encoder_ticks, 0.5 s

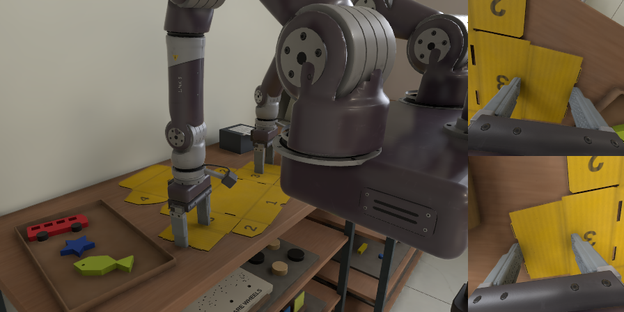R joints 7 68 14 66 3 33 -31, 538 -241 14, -1 3 -100, -36 93 3, 81. L joints -4 42 40 94 25 4 0, 386 161 14, 1 -3 -100, -35 93 -3, 82. Torso joints 776. Base. Camera -163 557 428, 68 -65 -34, -69 -73 0
2128,2820,2207,2798,2083,2425,1700,81,2005,2529,2501,3113,2330,2095,2046,82,776,0,0,2048

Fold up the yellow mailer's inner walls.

2125,2788,2212,2823,2099,2429,1688,80,2004,2488,2513,3117,2342,2121,2036,80,776,0,0,2048
